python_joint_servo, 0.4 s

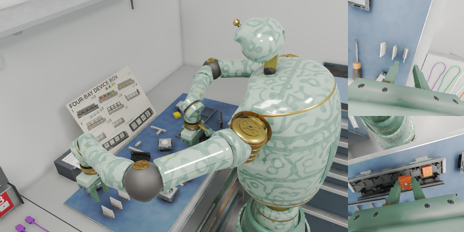R joints 92 2 -96 106 -132 105 -107, 345 63 87, 1 -1 -100, 3 100 -1, 29. L joints 117 67 -118 90 125 -93 48, 501 445 128, 0 -1 -100, 1 100 -1, 38. Torso joints 282. Base. Camera -121 884 904, 46 -69 -56, -86 -51 -8
right.servo_j([1.611, 0.026, -1.670, 1.849, -2.306, 1.836, -1.860])
right.gripper.move(0.029)
left.servo_j([2.046, 1.165, -2.059, 1.564, 2.185, -1.626, 0.836])
left.gripper.move(0.038)
torso.move(0.282)
base.move(0.000, 0.000, 0.000)

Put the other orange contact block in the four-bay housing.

right.servo_j([1.600, 0.032, -1.677, 1.846, -2.311, 1.821, -1.864])
right.gripper.move(0.000)
